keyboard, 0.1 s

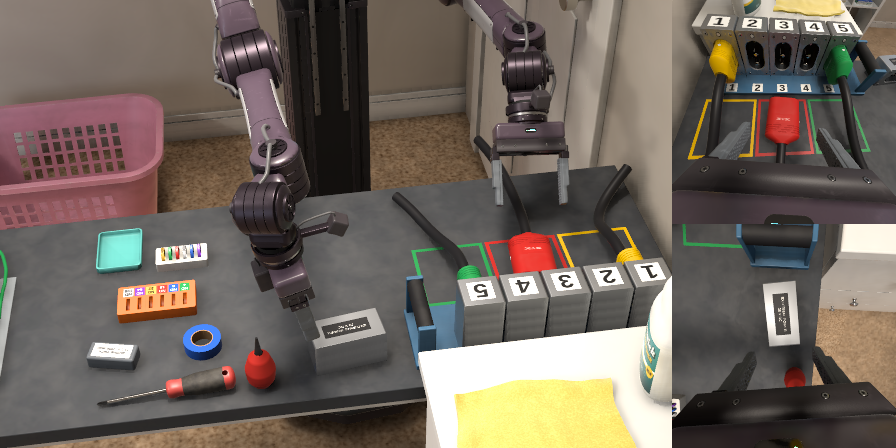R -88 1077 1060, 19 98 5, 26 0 -97, 78. L 275 1092 1317, 0 69 -73, -100 -1 -1, 92. Camera 1191, -3 65 76, 100 4 0

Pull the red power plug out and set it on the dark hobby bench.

-
